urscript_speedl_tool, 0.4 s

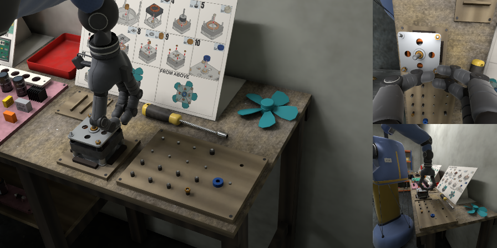R -201 703 917, -1 100 -1, 48 1 88, 0, tips 0 -12 159, 15 13 161, -15 5 158. Camera 766, -5 62 79, 100 7 0

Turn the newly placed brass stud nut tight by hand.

speedl(in_tool([0.002, -0.008, 0.002, 0.00, 0.01, 0.81]), a=5)
rq_move(255)
set_thumb([0.000, 0.000, 0.000])
set_index([0.000, 0.000, 0.000])
set_middle([0.000, 0.000, 0.000])
